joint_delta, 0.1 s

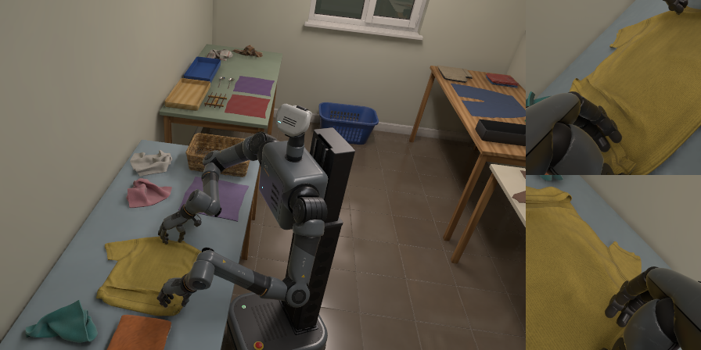R joints 35 44 -62 124 14 -94 87, 501 -82 852, 0 -1 -100, 97 -22 0, 37, tips 17 20 124, 26 73 125, 6 73 124, -15 74 121. L joints 9 26 -6 115 42 -83 -16, 542 221 848, 0 0 -100, -77 64 0, 36, tips 17 -20 124, 26 -73 125, 6 -73 125, -15 -74 121. Torso joints 624. Base. Camera 692 1213 2098, -33 -75 -57, -94 34 9

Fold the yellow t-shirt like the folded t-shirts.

R482498484492477508514501t500500500i500500500r500500500 L486494492487488526494500t500500500i500500500m500500500r500500500 B500500500
